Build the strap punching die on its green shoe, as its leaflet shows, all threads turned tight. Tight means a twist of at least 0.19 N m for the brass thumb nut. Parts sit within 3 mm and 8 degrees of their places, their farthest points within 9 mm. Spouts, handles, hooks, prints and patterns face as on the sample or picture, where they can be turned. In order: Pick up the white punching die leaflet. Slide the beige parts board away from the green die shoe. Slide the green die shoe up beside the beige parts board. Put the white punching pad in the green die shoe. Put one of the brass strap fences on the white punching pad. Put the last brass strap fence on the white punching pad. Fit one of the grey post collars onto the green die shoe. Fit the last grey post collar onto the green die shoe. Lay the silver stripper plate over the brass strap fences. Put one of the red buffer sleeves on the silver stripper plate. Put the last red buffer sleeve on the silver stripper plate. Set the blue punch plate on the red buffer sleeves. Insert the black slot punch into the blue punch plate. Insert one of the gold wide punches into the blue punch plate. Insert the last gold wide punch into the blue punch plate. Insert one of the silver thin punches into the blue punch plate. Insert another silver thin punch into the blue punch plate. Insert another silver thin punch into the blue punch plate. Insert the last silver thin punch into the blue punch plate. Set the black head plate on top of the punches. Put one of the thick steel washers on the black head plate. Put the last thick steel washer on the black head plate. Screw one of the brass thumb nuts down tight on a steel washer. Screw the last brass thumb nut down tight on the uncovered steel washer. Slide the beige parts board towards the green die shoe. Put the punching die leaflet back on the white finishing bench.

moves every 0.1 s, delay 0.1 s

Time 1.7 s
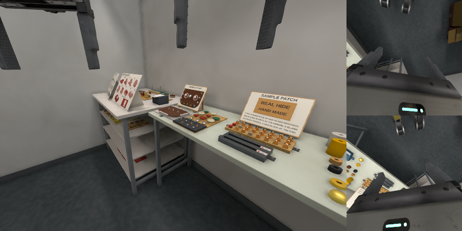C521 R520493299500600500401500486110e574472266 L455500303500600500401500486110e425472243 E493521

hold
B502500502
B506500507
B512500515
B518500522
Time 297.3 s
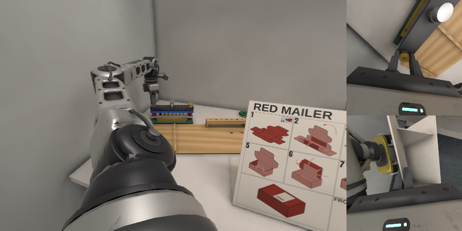C529 R558559215445582519583550526002e577504134 L473574414500600500528500404027e454524345 E574529

L499501500500553500500
L500501501500534500500
L500501501500515500500
hold
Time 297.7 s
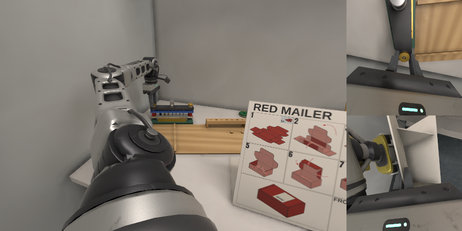C529 R558559215445582519583550526002e577504134 L473574414500600500469500405027e454525345 E574529

hold
L500500501501507500500
L500500501501513500500
L500500501500510500500
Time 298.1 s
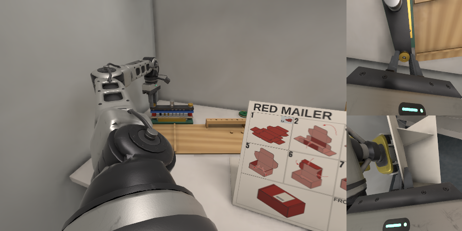C529 R558559215445582519583550526002e577504134 L473574414500600500462500407027e454524345 E574529

hold
hold
L501500500500501500514
hold
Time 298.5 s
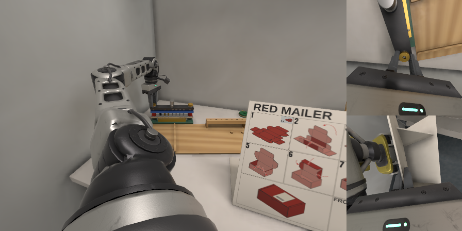C529 R558559215445582519583550526002e577504134 L473574414500600500457500410026e454524345 E574529

hold
hold
L499500500
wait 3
L500485500
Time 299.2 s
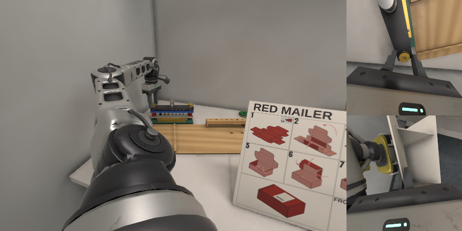C529 R558559215445582519583550526002e577504134 L473574414500600500456500410040e454524345 E574529

L500472498
L500472491500499500500
L500481485501497501540e485495490
L500491484501491501540
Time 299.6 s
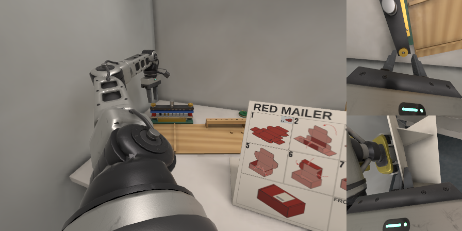C529 R558559215445582519583550526002e577504134 L473565412500600500457500410040e453522344 E574529

L499498485500485502540
L499502486500482502531
L499504484501481502500
L500505482501481503500
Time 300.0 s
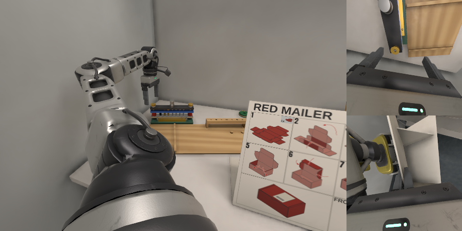C529 R558559215445582519583550526002e577504134 L473563406497600501475500403110e447520340 E574529

L500506481500481503500
L500508480499481502500
L499508478500481502500
L499508478500482503500
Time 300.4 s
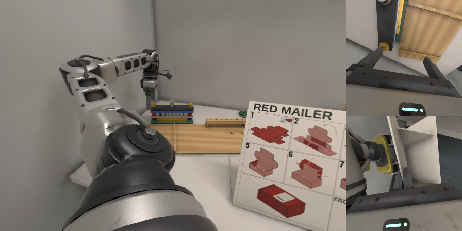C529 R558559215445582519583550526002e577504134 L473566398493600500503500400110e442518335 E574529

L499509478499482502500
L499510478499481502500e491500491
L499509477499481503500
L500509477499482503500
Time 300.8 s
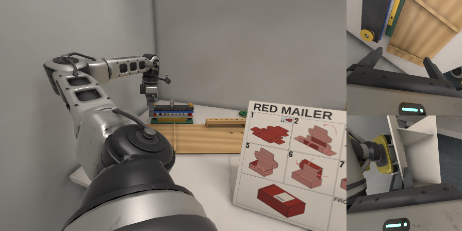C529 R558559215445582519583550526002e577504134 L472570388490599497530501405110e437517330 E574529

L500509477498482502500
L500509477498481502500
L500509477498481502500
L500509477498481502500
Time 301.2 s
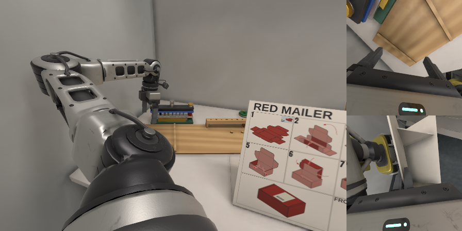C529 R558558215445582519583550526002e577504134 L473573378487599492555501416110e435515326 E574529

L500508477498481502500
L500508477498482502500e493500492
L500509478498482502500
L501509478498481501500
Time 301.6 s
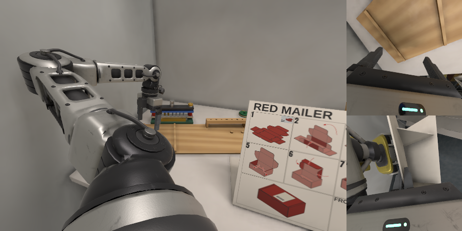C529 R558559215445582519583550526002e577504134 L473577368487598486576501435110e432514323 E574529

L501509477498481501500
L500509477498482501500
L501509478497482501500
L501509480497481501500
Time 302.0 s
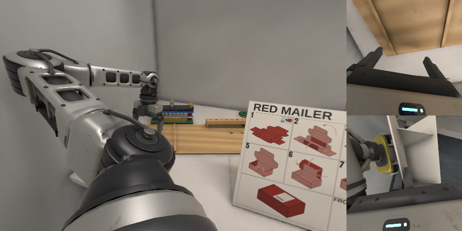C529 R558559215445582519583550526002e577504134 L473581358490598480591501458110e430513319 E574529

L501508481497481501500
L501508483497482500500e495501492
L501508485497483500500e494503492
L501509485498485500500
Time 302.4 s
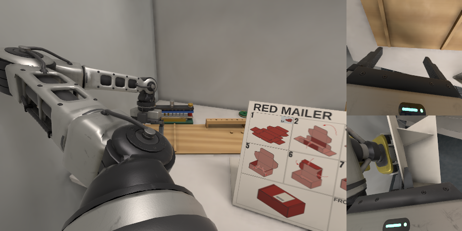C529 R558559215445582519583550526002e577504134 L474585350496596474599500485110e428512315 E574529

L501511485499489500500
L501516487499494500500
L500519490
L500513494
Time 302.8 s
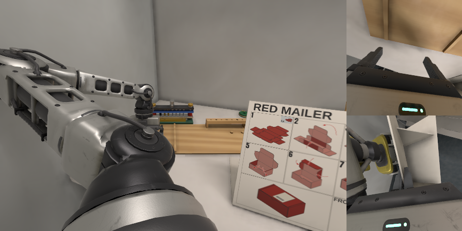C529 R558559215445582519583550526002e577504134 L474590344500596471600500502110e426512312 E574529

hold
L500500500
hold
hold
hold
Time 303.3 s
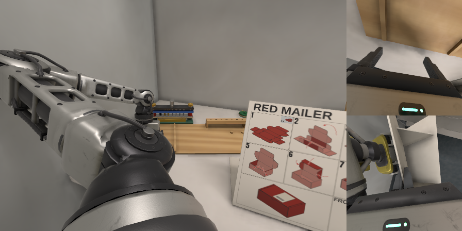C529 R558559215445582519583550526002e577504134 L474594342500596471600500502110e426513313 E574529

L499508501
L498515502
L498514504
L499508507
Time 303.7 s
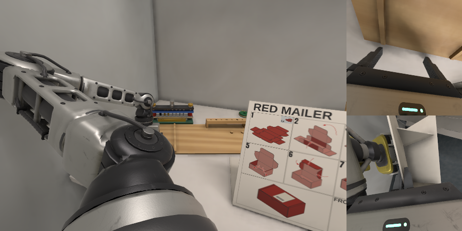C529 R558559215445582519583550526002e577504134 L474597343500596471600500502110e427513314 E574529

L500503509500501499500
L501501511500502499500e502506506
L501500517501503500500e504508510
L502500525502505500500
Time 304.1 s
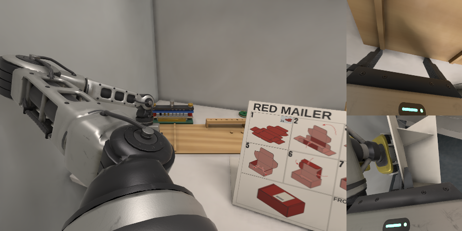C529 R558559215445581519583550526002e577504134 L474598346500595469600500501110e427515317 E574529

L503501529502506499500
L504502529502506499500
L505501528502506499500
L505502525503505499500
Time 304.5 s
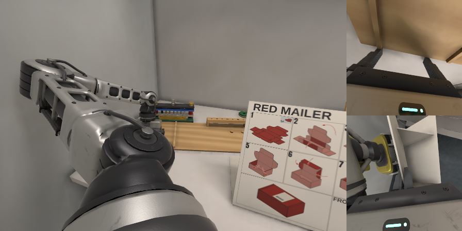C529 R558559215445582519583550526002e577504134 L474598355498595468600500494110e430517322 E574529

L503502518
hold
hold
hold
L503501517502503499500
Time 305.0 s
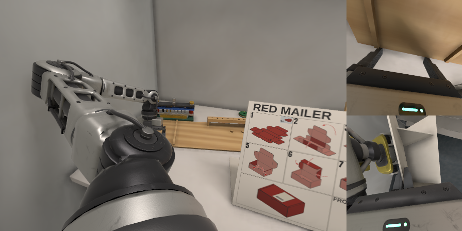C529 R558559215445581519583550526002e577504134 L475599358497595469600500491110e433518326 E574529

L505501526502505499500
L508501533503507499500
L508502532503507499500
L509502532503507499500
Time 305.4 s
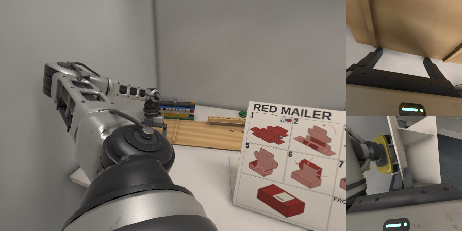C529 R558559215445582519583550526002e577504134 L476598365495595469599500486110e436520330 E574529

L510502532503507499500e515511516
L511502532502507499500
L511502532502507498500
L511502532503507498500
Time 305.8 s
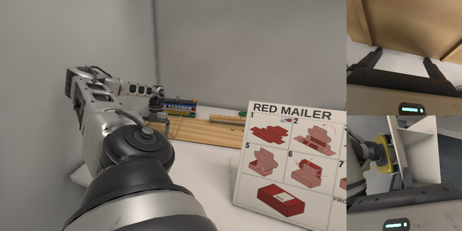C529 R558559215445582519583550526002e577504134 L478598376492595469598501478110e443523337 E574529

L511503530503507498500
L512503528503507498500
L511503525503507498500
L509503518
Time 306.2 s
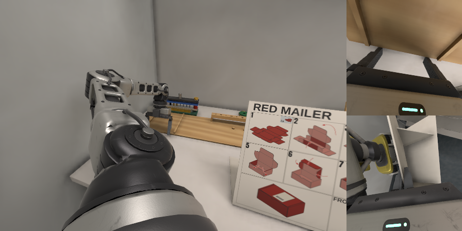C529 R558559215445582519583549526002e577504134 L481598386490595470596501471110e451527343 E574529

hold
hold
L502496502505501497500
L502490501508501496500
